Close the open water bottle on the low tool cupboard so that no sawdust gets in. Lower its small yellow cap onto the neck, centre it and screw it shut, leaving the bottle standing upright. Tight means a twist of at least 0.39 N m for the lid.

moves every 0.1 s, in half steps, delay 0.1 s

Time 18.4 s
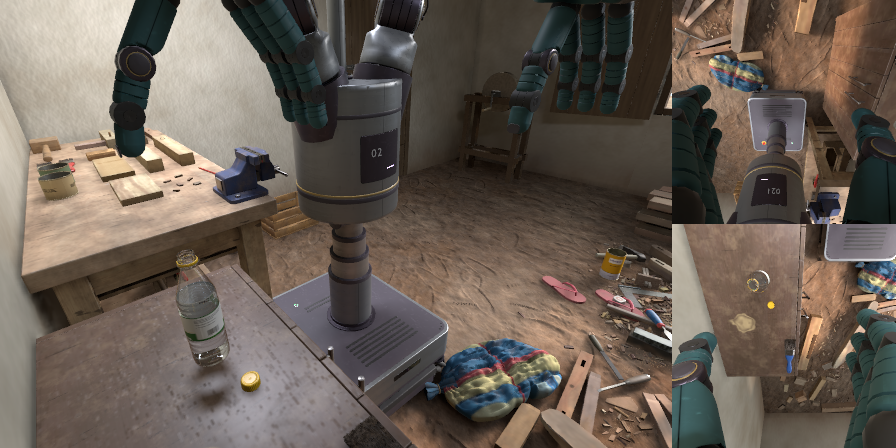C527 R465518369501600501579499561202t500381732i537616735m500616735r463616735e440371460 L590525404500600500421500439202t500620732i537383734m500383734r463383734e573381500

R500496504 L500496504
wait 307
Ri500503499r500503499
Ri500516493r500516493
Ri500523489r500523489
Ri500530483r500530483
Ri500530481r500530481
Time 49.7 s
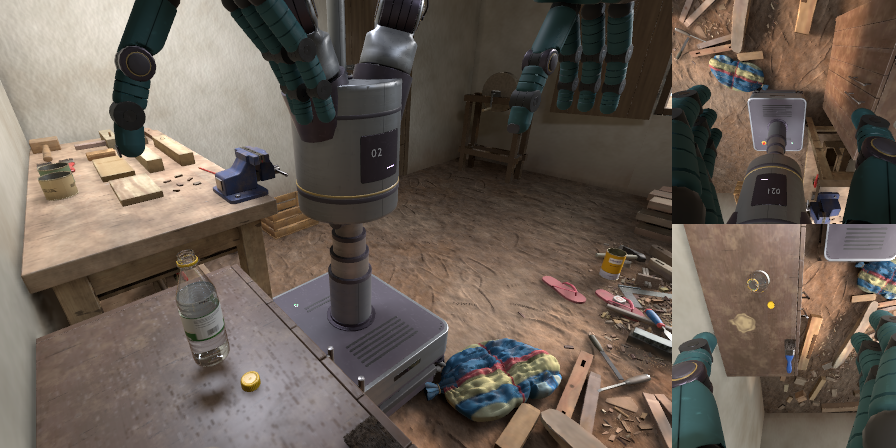C527 R465518369501600501579499561202t500381732i537640724m500616735r463640724e440371460 L590525404500600500421500439202t500620732i537383734m500383734r463383734e573381500

Ri500524483r500524483
Ri500512490r500512490
Ri500505495r500505495
Ri500502498r500502498
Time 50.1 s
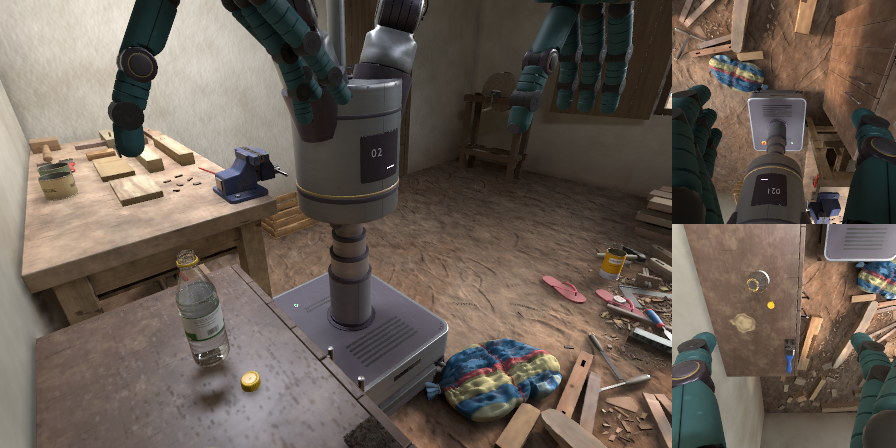C527 R465518369501600501579499561202t500380732i537663707m500616735r463663707e440371460 L590525404500600500421500439202t500620732i537383734m500383734r463383734e573381500

R502496502t500502500m500498500 L500498502t500498500i500502500m500502500r500502500
R502500500t500508500m500493500 L486504503494504500500t500492500i500508500m500508500r500508500
R502506498t500512500m500488500 L468514502488508501500t500488500i500512500m500512500r500512500
R500516494498498500500t500511500m500489500 L442526502480516503500t500489500i500511500m500511500r500511500
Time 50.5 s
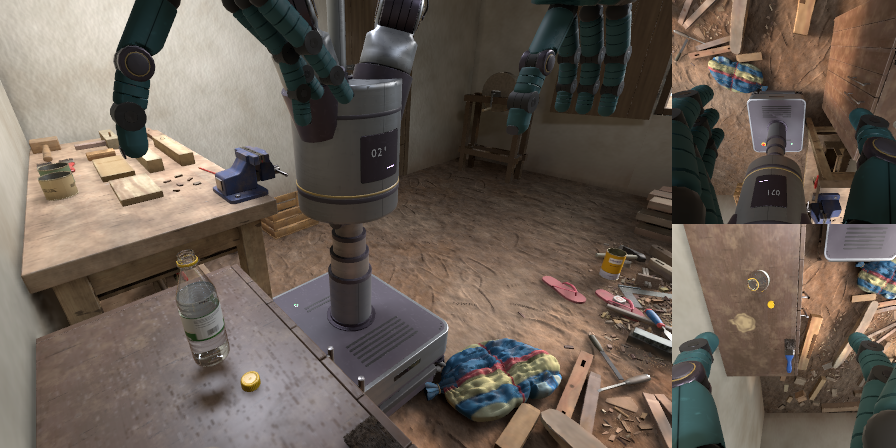C527 R465519368501600501579499561191t500389732i537664706m500608735r463664706e440372459 L587527404500600497419498441192t500611732i537392735m500392735r463392735e572380501

R501522490t500508499m500489499 L422536501474520504500t500492500i500511500m500511500r500511500
R501524486t500506499m500489499 L408540502470524504500t500494500i500511500m500511500r500511500
R501524484500498500500t500506500m500489500 L406540502468524504500t500494500i500511500m500511500r500511500
R501524486t500507500m500488500 L406540502468524504500t500493500i500511500m500511500r500511500
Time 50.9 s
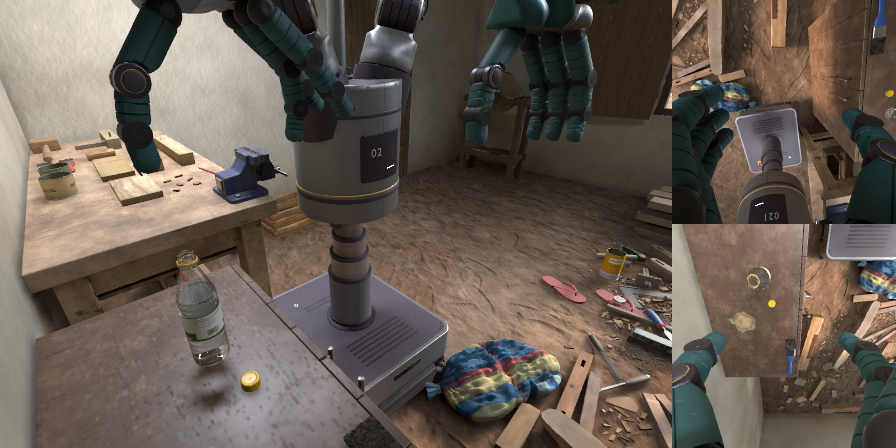C527 R465524365501600501579499562167t500398732i537664706m500593734r463664706e440374454 L570536402496598478411487456168t500602733i537406735m500406735r463406735e571377506

R503526488498498502500t500508500m500487500 L408542500468524506500t500492500i500511500m500511500r500511500
R503524486t500508500m500488500 L408544502470524506500t500492499i500511500m500511500r500511500
R503524486498498500500t500508500m500488500 L410544502469524508500t500491499i500511500m500511500r500511500
R501522486498498500500t500509499m500488500 L408542502469524508500t500491499i500512500m500512500r500512500
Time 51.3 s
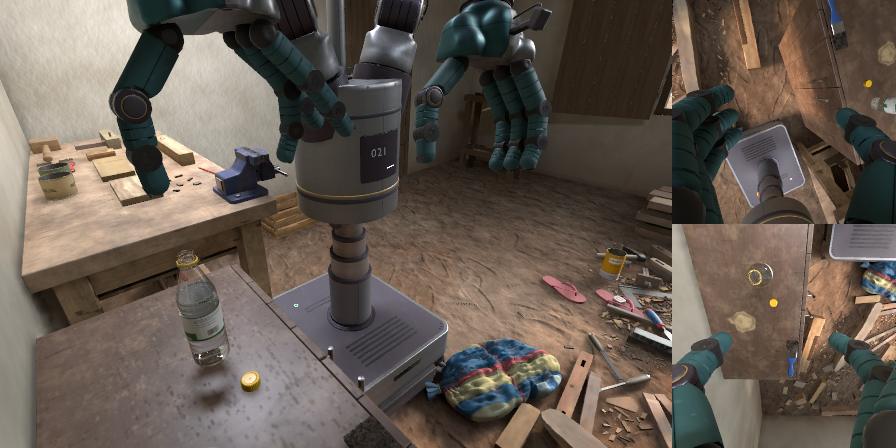C527 R466530362500600501578499563142t500407732i537664706m500578734r463664706e441377448 L552545401489591459406478476144t500592732i537420735m500420735r463420735e571378505

R501524486498498500500t500509499m500488500 L408542500469524508500t500490500i500512500m500512500r500512500
R503524486498498500500t500510500m500488500 L406544500470526506500t500490500i500511500m500511500r500511500
R503526486498498500500t500510500m500488500 L406546500469526508500t500489500i500505500m500505500r500505500e514554433
R501524486498498500500t500511500m500488500 L408546500469526508500t500489500i500503500m500503500r500503500e509564424
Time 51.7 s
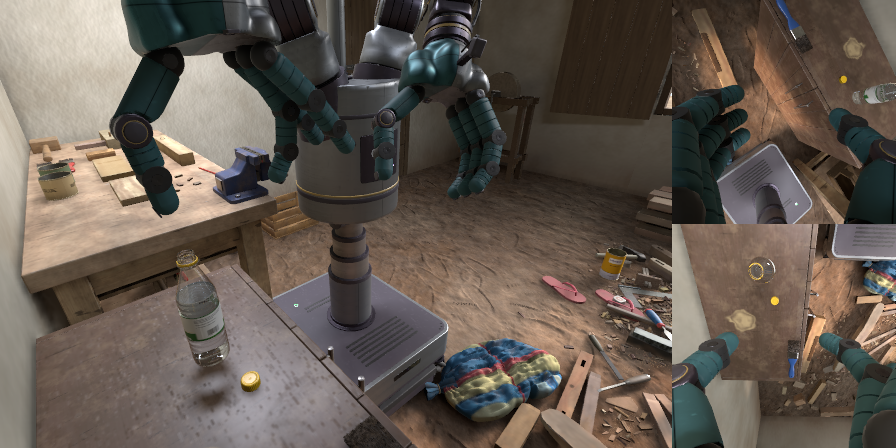C527 R466536358500600501577499564116t500418732i537664706m500563734r463664706e442380443 L533554399479580444404473498120t500581732i537433735m500433735r463433735e572385495

R501524486498498500500t500511500m500488500 L408546500469526508500t500489500
R501524488t500510500m500488496 L408546500469524508500t500499500
R503524488498498500500t500510500m500488489 L408548500469524508500t500494500i500506500m500506500r500506500
R501524486t500512500m500489483 L410548498469524508500t500496500i500501500m500501500r500501500
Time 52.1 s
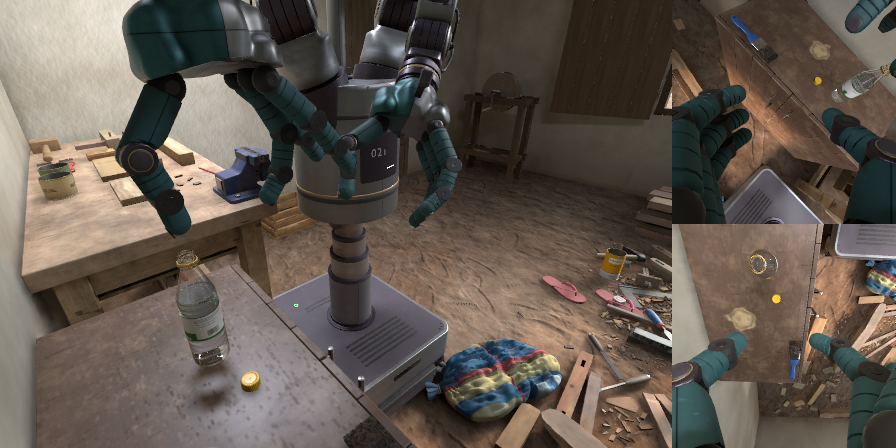C527 R466542355501600500576499565087t500430732i537664706m500546729r463664706e442383438 L514563397466567434406472520110t500573732i537435735m500435735r463435735e570399479

R501524486498498500500t500512500m500489481 L408546498467526508500t500495500e484612411
R501524486t500512500m500496490 L408546498468526506500t500497500e475616416
R501524486498498500500t500512498m500497494 L408548496470526506500e473622422
R501524486t500512491 L410548494470524506500e475626430
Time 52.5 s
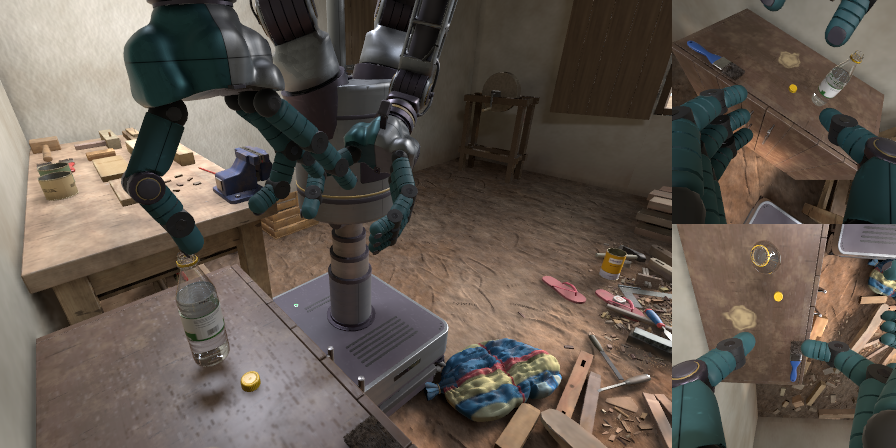C527 R466548351501600500575499566063t500445731i537664706m500536712r463664706e443387433 L495573395453551428412476541106t500569732i537435735m500435735r463435735e565420463

R501524488500498502500t500512486 L410548492469524508500e470628438
R501524488t500511481 L410548492470524506500e466632446
R503522486498498500500t500510490i500500501m500498499r500500501 L410546490470526506500e463626455
R501524486498498500500t500505503i500495505m500491497r500495505 L411546486470526506500e460624463
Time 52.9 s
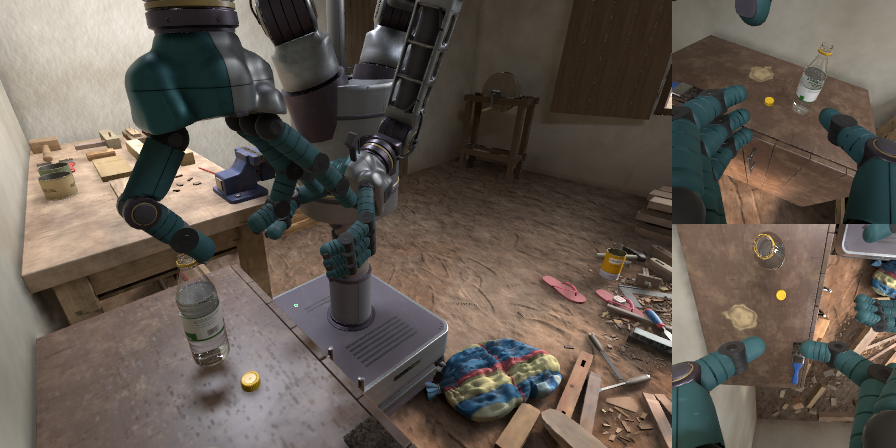C527 R467553348500600500575500567045t500461713i537665706m500535710r463665706e444391428 L477582392439534428421485560105t500569732i537435735m500435735r463435735e559444452

R501526488t500496504i500500501m500500501r500500501 L413548480470524506500e456622471
R501522486498498500500t500499494 L424542471472522504500e457610479
R501518488t500501491m500504501 L438536466476520502500e467598486
R502512494t500501495m500502500 L456524469482514503500e476572492
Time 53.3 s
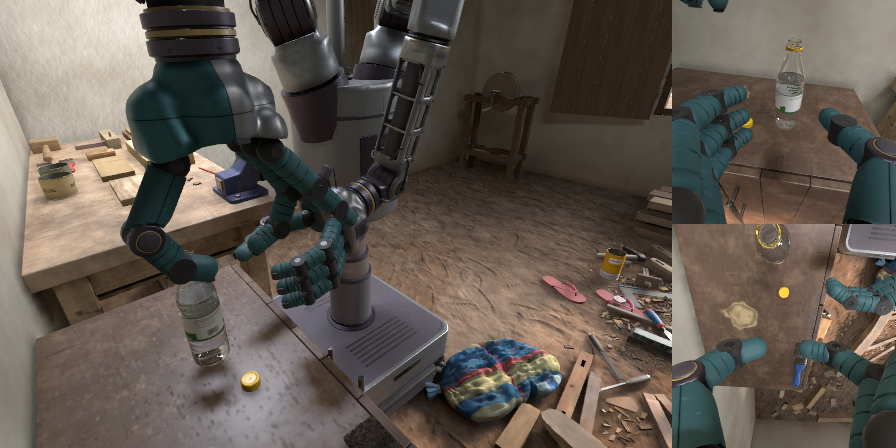C527 R467559344500600500574500567043t500462710i537663707m500534711r463664707e444395423 L461591386427518435433496574105t500568732i537435735m500435735r463435735e551466447

R502506498t500501498 L471514478488508501500e478548497
R502502502 L487508491494504500500
L494498498
hold
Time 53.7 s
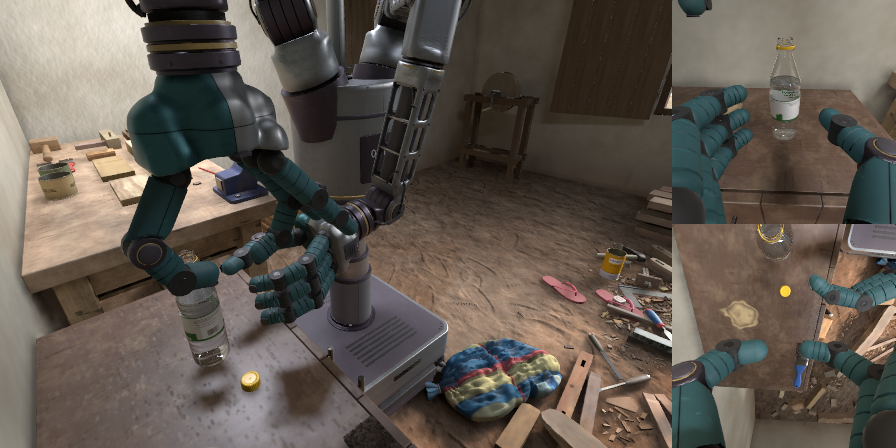C527 R467560344500600500574500567044t500462708i537663708m500534710r463663708e444396422 L456593383423513437437500577105t500568732i537435735m500435735r463435735e548472447

hold
hold
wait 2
R500494504 L502492504
R500492506
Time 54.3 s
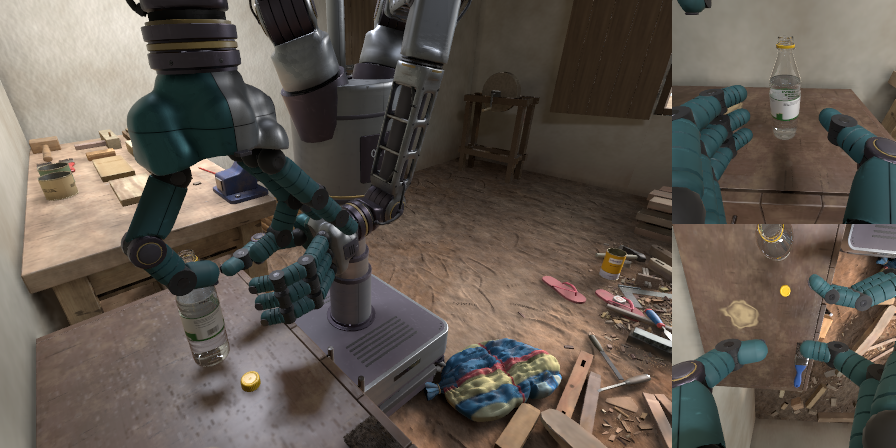C527 R467560344500600500574500567044t500462708i537663708m500534710r463663708e444396423 L456593383424514437436500577105t500568732i537435735m500435735r463435735e548472447

hold
R502494504 L500496504
hold
hold
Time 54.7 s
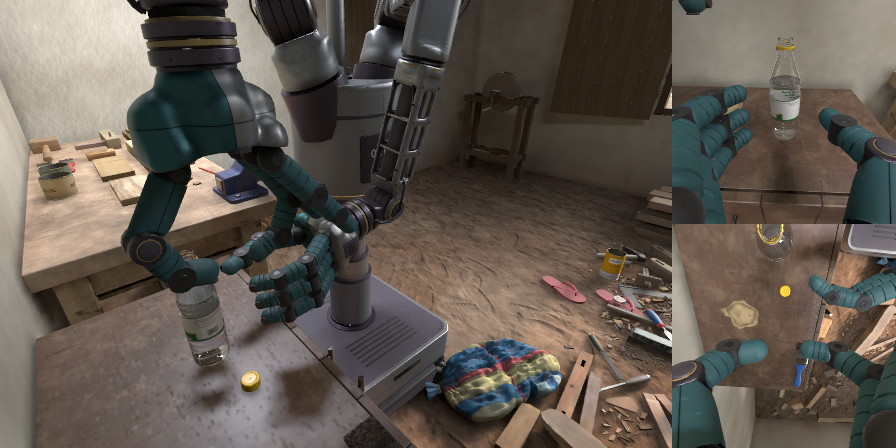C527 R467560344500600500574500567044t500462708i537663708m500534710r463663708e444395423 L457592383424514437436500577105t500568732i537435735m500435735r463435735e548471447

hold
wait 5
L492500497t500498500i500502500m500502500r500502500
L481504489t500493500i500507500m500507500r500507500
L465508480t500499500i500501500m500501500r500501500
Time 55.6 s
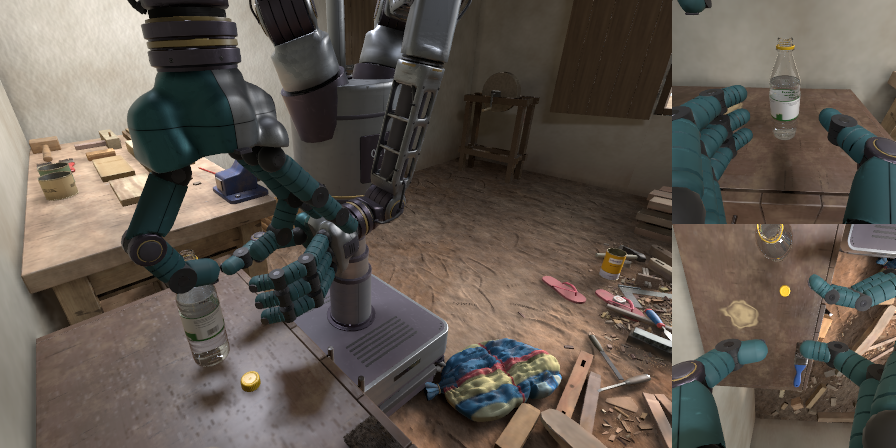C527 R467560344500600500574500567044t500462708i537663708m500534710r463663708e444395423 L456593382424514437436500577104t500568732i537436735m500436735r463436735e548472447

L458512471t500494500i500503500m500503500r500503500
L452512467t500498500i500502500m500502500r500502500e462524501
L454508465t500495500i500505500m500505500r500505500
L458504471t500495500i500505500m500505500r500505500
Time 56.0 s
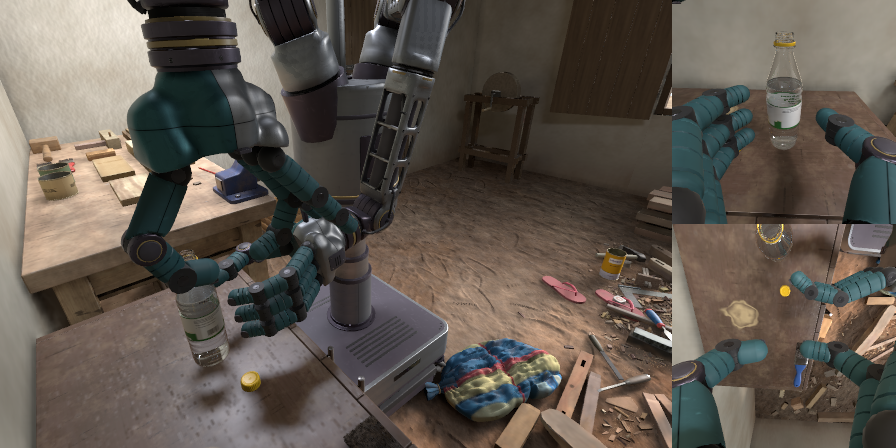C527 R467560344500600500574500568044t500462708i537663708m500534710r463663708e444396423 L447596376423513438437500578095t500563732i537440735m500440735r463440735e542478447

L468500476t500495500i500504500m500504500r500504500
L477500484t500492499i500504499m500504499r500504499
L487500491t500498500i500502500m500501500r500501500
L494498498
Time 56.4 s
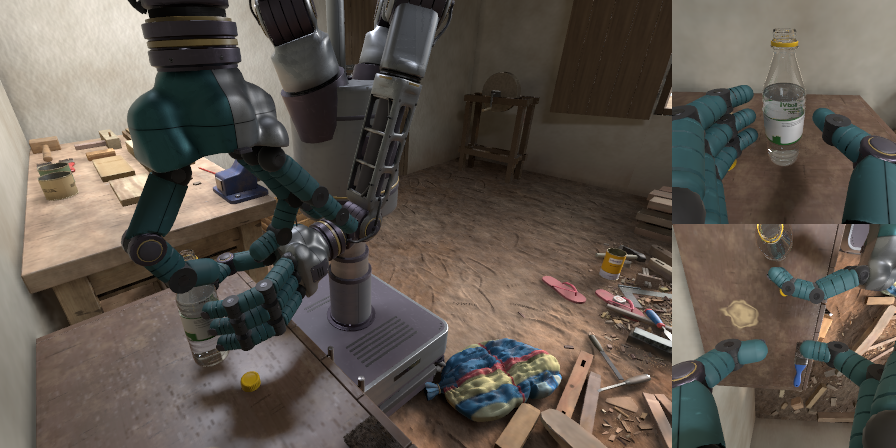C527 R467560344500600500574500567044t500462708i537663708m500534710r463663708e444396423 L441597371423513437437500577083t500556732i537445734m500445734r463445734e539480447

hold
hold
hold
hold
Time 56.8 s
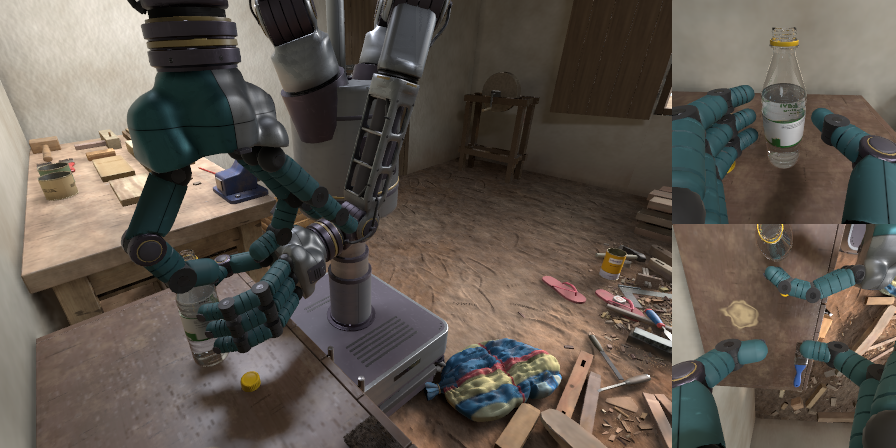C527 R467560344500600500574500567044t500462708i537663708m500534710r463663708e444396423 L440597370424514437436500577084t500557732i537446735m500445735r463445735e539479447

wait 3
L496496498t500497500i500504500m500504500r500504500
L492496493t500491500i500509500m500509500r500509500
Lt500488500i500512500m500512500r500512500
Lt500488500i500512500m500512500r500512500
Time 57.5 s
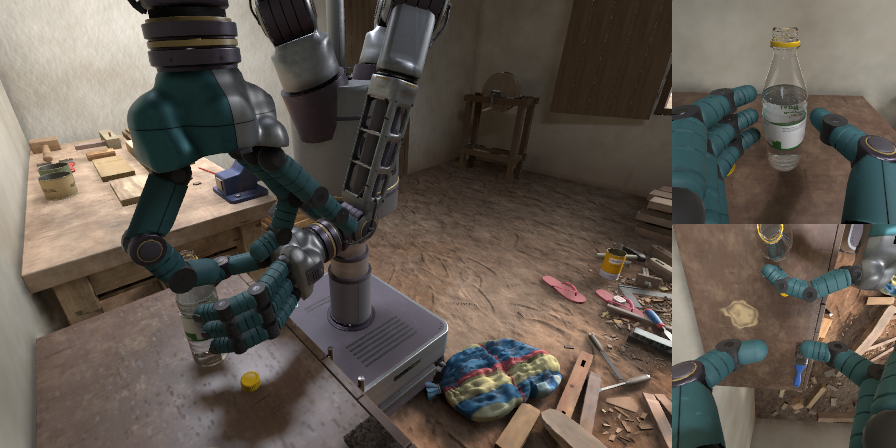C527 R467560344500600500574500568044t500462708i537663708m500534710r463663708e444396423 L439597369424514437436500577070t500550732i537453735m500452735r463452735e538480447

Lt500488500i500512500m500512500r500512500
Lt500499500i500512500m500512500r500512500
L500494502t500495498i500502499m500502499r500502499
Lt500485496i500504498m500504498r500504498
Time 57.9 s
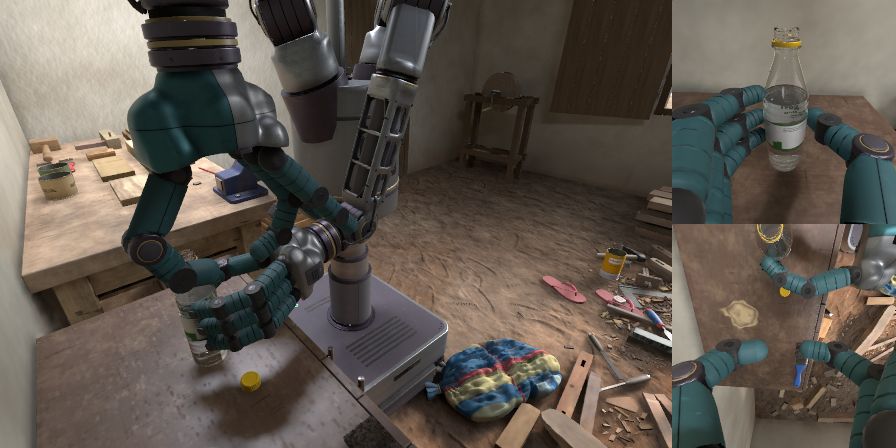C527 R467560344500600500574500568044t500462708i537663708m500534710r463663708e444396423 L439597369424514437436500577058t500548733i537463735m500462735r463462735e538480447

Lt500475493i500506497m500506497r500507497
L500494504t500474492i500510497m500510497r500510497
L497490508i500513497m500512497r500512497
R500498504 L495484518t500477493r500513497
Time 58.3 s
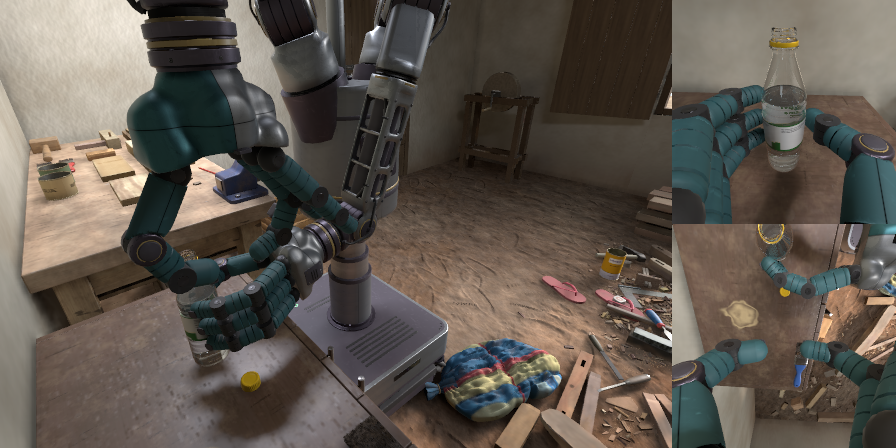C527 R467560344500600500574500567044t500462708i537663708m500534710r463663708e444396423 L439597369424514437436500577054t500542731i537461735m500460734r463460735e538480447

R500512506 L486482531e486492501
R497532510500498500500 L481486543e482490501
R493560514 L475490548e482498501
R491584517 L477494549e486504501
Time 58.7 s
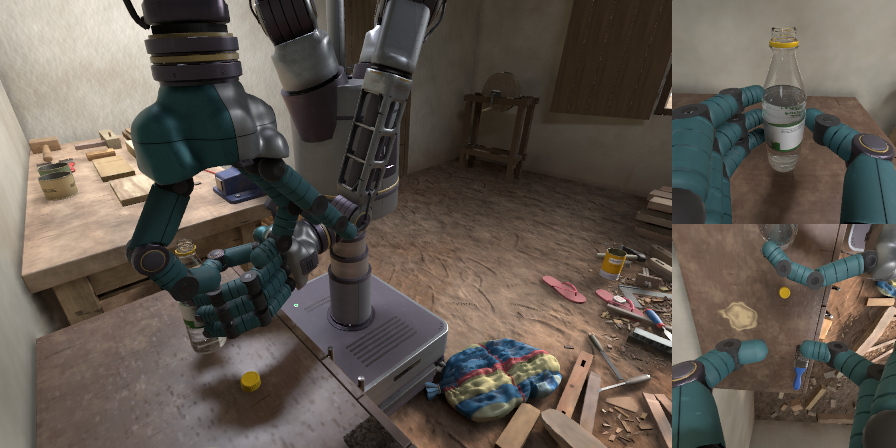C527 R466567345500600500573500568044t500462708i537663708m500534710r463663708e445399420 L436595377424514437436500577054t500542731i537461735m500460734r463460735e535477447

R493594518 L477494549e484508501
R493594520 L477496551e482510501
R491590519 L475494550e480508503
R491590519 L475494550
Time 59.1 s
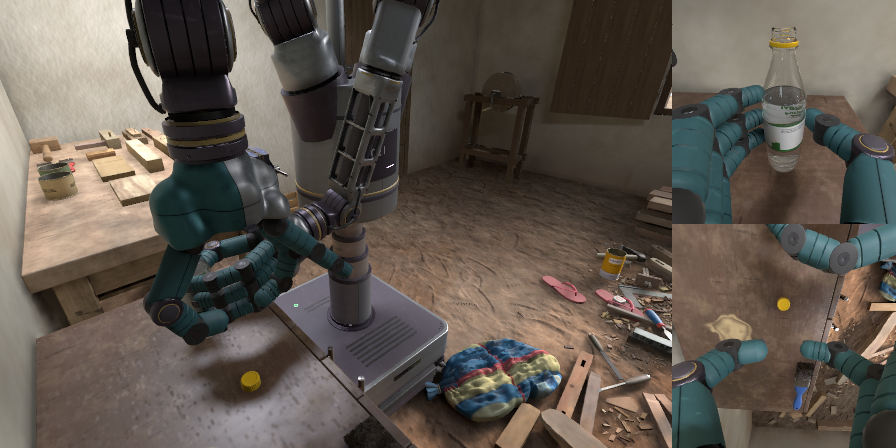C527 R464586348500600501573499568044t500462708i537663708m500535710r463663708e445409411 L431595386424514436436500577054t500542731i537461735m500460734r463460735e532476448

R491592519 L477496549
R491590517 L479494547
R491578515 L481500545
R495562514 L481504539
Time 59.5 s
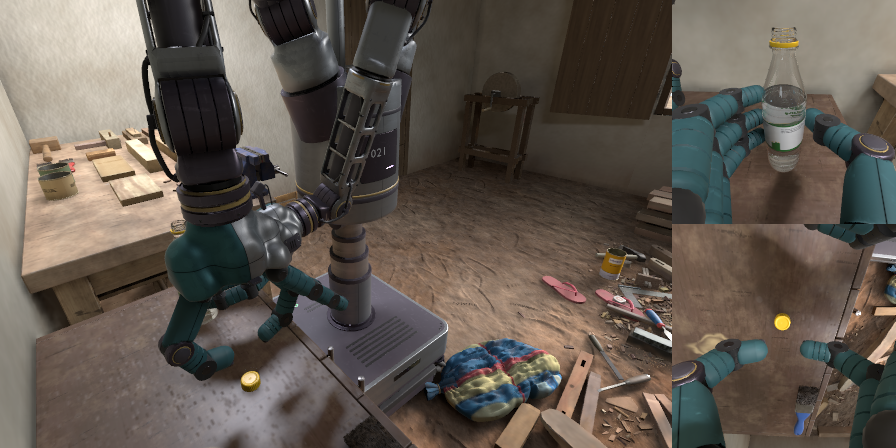C527 R462605351500600501573499568044t500462708i537663708m500535710r463663708e446421404 L426595395424514436436500577054t500542731i537461735m500460734r463460735e530477448

R495542510 L486506527
R497526508 L493506518e484518503
R500510506 L497502510e492510501
Le496508502
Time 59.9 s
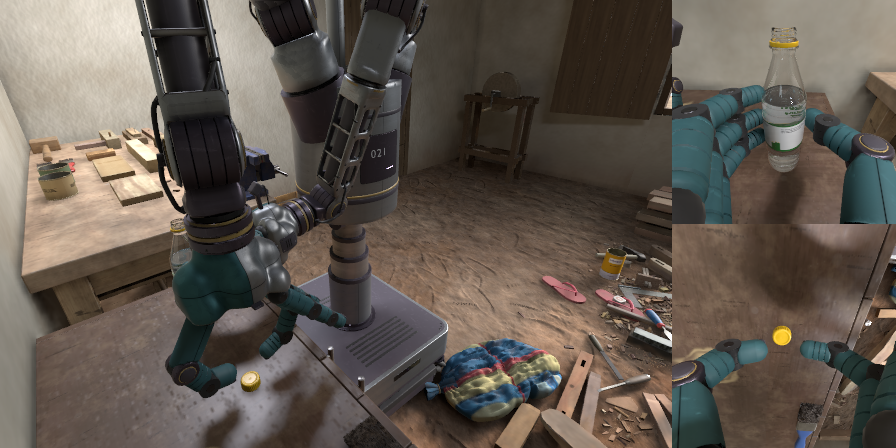C527 R461613352500600500573500568044t500462708i537663708m500535710r463663708e447426401 L424597398424514437436500577054t500542731i537461735m500460734r463460735e527480449

hold
hold
R500500504
R500496502500500500500
